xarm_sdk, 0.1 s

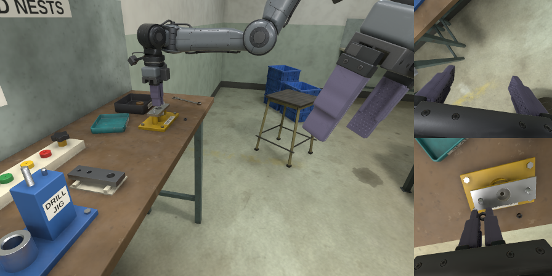R 438 -491 97, -1 1 -100, -71 -70 0, 12. L 426 128 250, 21 -22 -95, -98 -2 -22, 94. Camera 703 264 364, -47 -76 -46, -86 52 2
right.set_servo_cartesian([438.5, -490.9, 97.4, 179.9, 0.7, -45.4])
right.set_gripper_position(109)
left.set_servo_cartesian([426.2, 127.9, 249.9, -167.2, -12.7, -91.7])
left.set_gripper_position(850)

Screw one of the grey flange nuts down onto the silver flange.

right.set_servo_cartesian([451.2, -502.1, 89.4, 180.0, 0.2, -42.9])
right.set_gripper_position(0)
left.set_servo_cartesian([425.7, 128.6, 249.8, -167.3, -12.7, -91.7])
